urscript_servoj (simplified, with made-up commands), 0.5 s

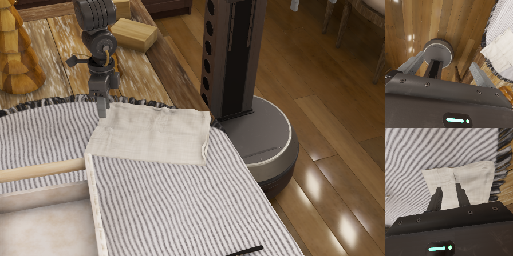R joints 75 90 -76 95 -84 -4 33, 363 -658 88, 10 -5 -99, -88 47 -11, 33. L joints 141 -15 -114 80 -59 55 -171, 447 -89 352, 0 0 -100, 0 -100 0, 110. Torso joints 655. Camera 1446 -900 1037, -66 31 -68, 40 92 3
right: servoj([1.3088, 1.5710, -1.3208, 1.6634, -1.4629, -0.0621, 0.5792])
right: rq_move(179)
left: servoj([2.4659, -0.2571, -1.9875, 1.3925, -1.0320, 0.9621, -2.9766])
left: rq_move(0)
set_torso([0.655])

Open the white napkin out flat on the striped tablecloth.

right: servoj([1.3113, 1.5540, -1.3155, 1.6356, -1.4694, -0.0676, 0.5734])
left: servoj([2.4653, -0.2581, -1.9886, 1.3908, -1.0318, 0.9631, -2.9776])
